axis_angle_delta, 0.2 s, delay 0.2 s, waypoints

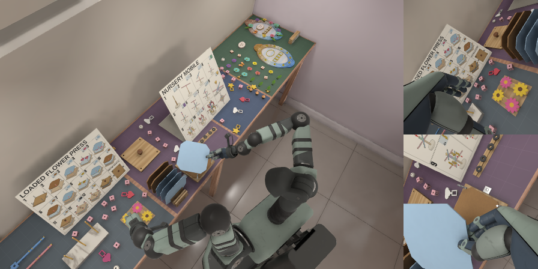R 485 -38 176, 37 90 -21, 39 -36 -85, 0, tips 13 34 104, 19 44 105, 4 42 105, -9 36 47. L 373 419 275, 0 0 -100, -100 0 0, 81, tips 13 10 103, 18 -89 104, 3 -90 105, -11 -90 102. Base. Camera 29 432 1407, 40 -36 -84, -62 -78 4

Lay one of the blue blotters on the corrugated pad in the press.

right position: 0.8 -0.6 -4.0; rotation: 0.39 0.70 -0.59 24.9; gripper: 0.0; thumb: 0.2 1.7 -0.7; index: -0.1 -0.7 -0.3; middle: 0.0 -1.0 -0.6; ring: 0.0 -0.1 0.0
left position: 0.0 0.0 0.0
base: 0.0 0.0 0.0
